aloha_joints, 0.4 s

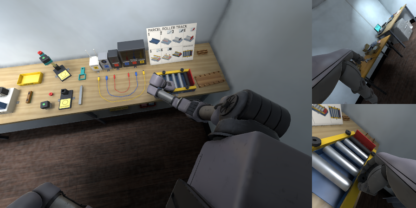R joints 6 17 72 -10 -102 130, 338 -503 79, 1 0 -100, -71 -70 -1, 22, tips 14 27 124, 22 64 125, 5 64 125, -12 43 56, -28 40 51. L joints 20 10 80 -54 -109 76, 436 495 297, -26 37 -89, 11 -91 -41, 96, tips 15 12 123, 26 -105 124, 5 -106 125, -16 -106 122, -40 -102 103. Torso joints 636. Base. Head -60 68. Camera 189 -49 924, 19 -32 -93, -87 -50 0
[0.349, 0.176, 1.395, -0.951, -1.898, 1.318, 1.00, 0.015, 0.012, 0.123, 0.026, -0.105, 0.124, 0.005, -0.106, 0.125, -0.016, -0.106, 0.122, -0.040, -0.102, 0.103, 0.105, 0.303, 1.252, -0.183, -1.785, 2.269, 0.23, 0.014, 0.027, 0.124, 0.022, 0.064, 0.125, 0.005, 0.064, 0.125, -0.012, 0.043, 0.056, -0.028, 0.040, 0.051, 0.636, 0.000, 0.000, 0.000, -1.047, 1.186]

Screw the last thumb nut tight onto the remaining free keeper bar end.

[0.350, 0.176, 1.395, -0.950, -1.899, 1.317, 1.00, 0.015, 0.012, 0.123, 0.026, -0.105, 0.124, 0.005, -0.106, 0.125, -0.016, -0.106, 0.122, -0.040, -0.102, 0.103, 0.217, 0.329, 1.114, -0.027, -1.898, 2.537, 0.07, 0.016, 0.037, 0.121, 0.022, 0.060, 0.124, 0.005, 0.059, 0.124, -0.012, 0.043, 0.056, -0.027, 0.040, 0.051, 0.636, 0.000, 0.000, 0.000, -1.046, 1.186]
